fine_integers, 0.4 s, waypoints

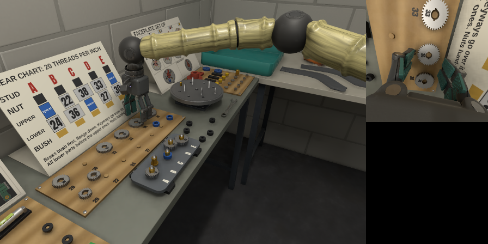R 970 -137 40, 0 0 -100, 100 2 0, 67. Camera 356 402 509, 51 -67 -53, -79 -61 1
96973,-13747,4020,-22026,-22393,24,6731

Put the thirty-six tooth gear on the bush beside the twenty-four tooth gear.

96976,-13817,2155,-22024,-22390,29,6732
